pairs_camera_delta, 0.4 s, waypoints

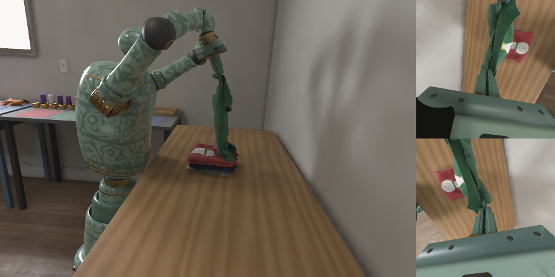R 42 -259 1049, 33 91 24, 93 -28 -24, 3. L 56 -299 1177, 34 93 18, -93 29 23, 3. Base. Camera 501, 5 -95 -30

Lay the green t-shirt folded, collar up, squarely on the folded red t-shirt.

R: position x=-33 y=+22 z=+10 rotation rx=+0.6 ry=-2.3 rz=+4.2 grip=-3 | L: position x=-35 y=+22 z=+10 rotation rx=+0.6 ry=-2.3 rz=+4.2 grip=-3 | base forward=+0 left=+0 turn_left=+0.0
